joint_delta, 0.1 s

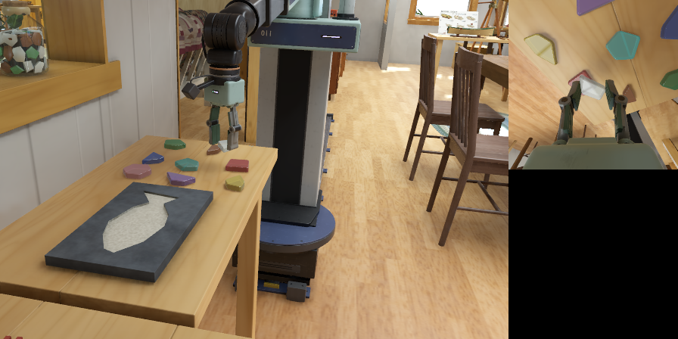R joints 5 78 131 75 0 -78 23, 698 -57 64, 0 0 -100, -47 -88 0, 41. Torso joints 639. Camera 1594 184 357, -92 -17 -36, -20 98 4

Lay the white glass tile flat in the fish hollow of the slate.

R498509525526499492292487
